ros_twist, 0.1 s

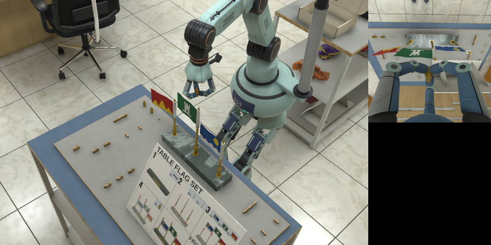R 487 133 1198, -2 1 -100, 49 87 0, 9, tips 0 -12 131, 8 4 131, -13 8 132. Base. Camera 1191 853 2137, -45 -51 -73, -76 65 2

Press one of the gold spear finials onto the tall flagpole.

twist: {linear: {x: 0.007, y: 0.039, z: -0.039}, angular: {x: -0.03, y: 0.01, z: 0.13}}
gripper: {position: 0.000}
thumb: {thumb_x: 0.000, thumb_y: 0.000, thumb_z: 0.000}
index: {index_x: 0.000, index_y: 0.000, index_z: 0.000}
middle: {middle_x: 0.005, middle_y: -0.005, middle_z: -0.010}
cmd_vel: {linear: {x: 0.000, y: 0.000}, angular: {z: 0.00}}
